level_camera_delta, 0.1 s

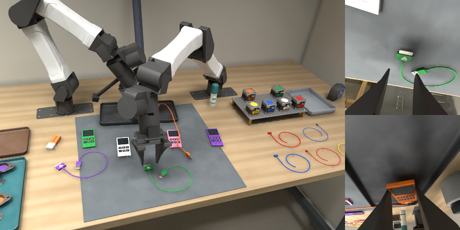R -103 606 916, 49 84 22, -42 2 91, 39. L -30 603 630, 13 88 -45, 96 1 29, 40. Camera 642, 4 57 82, 100 -6 0

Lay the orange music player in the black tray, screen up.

R500501501500500500490 L499502501
